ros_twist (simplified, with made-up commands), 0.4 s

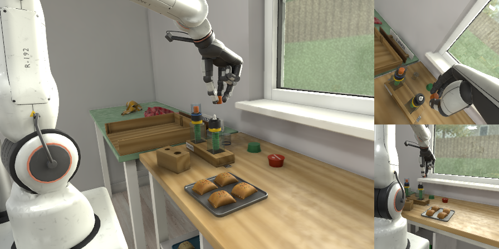R 587 197 1056, 0 1 -100, 95 32 1, 10, tips 21 50 177, 34 82 178, 8 82 177, -14 61 80, -31 59 72. Base. Camera 128 -556 1192, 39 88 -25, 90 -42 -7

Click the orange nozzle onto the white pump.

twist: {linear: {x: -0.027, y: 0.043, z: -0.051}, angular: {x: 0.01, y: -0.02, z: -0.66}}
gripper: {position: 0.000}
thumb: {thumb_x: 0.000, thumb_y: 0.000, thumb_z: 0.000}
index: {index_x: 0.000, index_y: 0.000, index_z: 0.000}
middle: {middle_x: 0.000, middle_y: 0.000, middle_z: 0.000}
ring: {ring_x: 0.000, ring_y: 0.000, ring_z: 0.000}
little: {little_x: 0.000, little_y: 0.000, little_z: 0.000}
cmd_vel: {linear: {x: 0.000, y: 0.000}, angular: {z: 0.000}}
